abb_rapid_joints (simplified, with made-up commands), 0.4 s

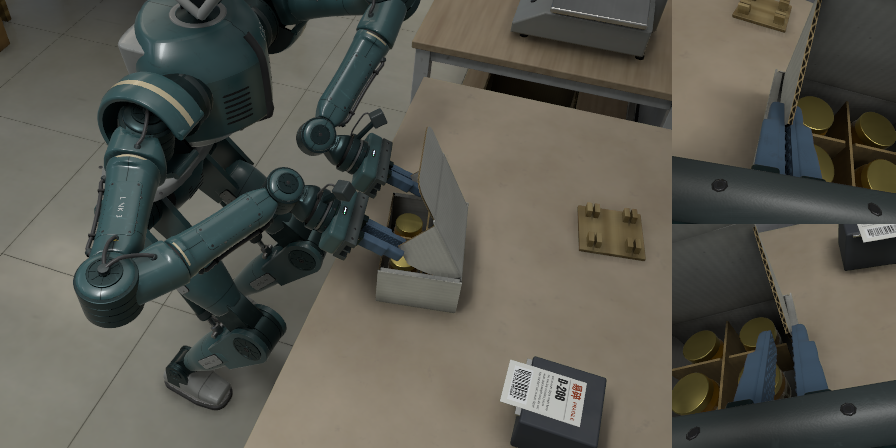R joints 76 71 -80 138 -155 61 73, 491 -213 133, 89 16 -42, 18 -98 -1, 15. L joints 113 -7 -114 105 -127 96 130, 478 -47 117, 88 20 -43, 23 -97 2, 2. Torso joints 246. Base. Camera 688 -973 1001, -26 64 -72, 92 38 1
T_ROB_R: MoveAbsJ [75.9,70.6,-79.8,137.8,-155.5,60.6,73.5], v10, fine, tool0;
T_ROB_R: g_MoveTo 15.2;
T_ROB_L: MoveAbsJ [113.3,-7.4,-114.1,105.2,-126.9,96.4,129.6], v10, fine, tool0;
T_ROB_L: g_MoveTo 2.2;
Set_torso [246.4];
Set_base [0.0,0.0,0.0];

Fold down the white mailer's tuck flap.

T_ROB_R: MoveAbsJ [91.1,74.0,-71.0,137.2,-121.9,63.6,54.6], v300, fine, tool0;
T_ROB_L: MoveAbsJ [113.3,-7.7,-114.5,105.3,-127.4,96.8,130.1], v10, fine, tool0;
T_ROB_L: g_MoveTo 3.7;
Set_base [0.2,-0.2,0.0];
